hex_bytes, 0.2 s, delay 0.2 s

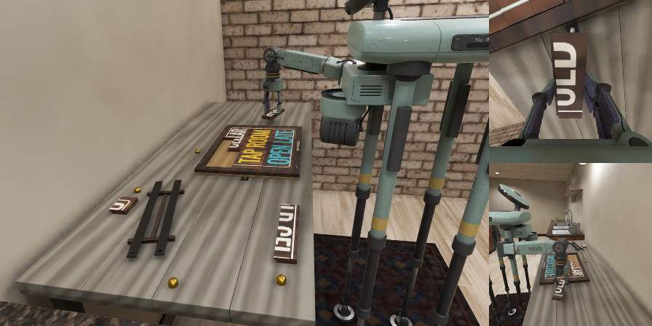R 119 406 1456, 0 100 0, -88 0 48, 48. Base. Camera 479, -2 42 91, 100 4 0

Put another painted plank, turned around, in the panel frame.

A876E080B7F0802C2CAE8800800800
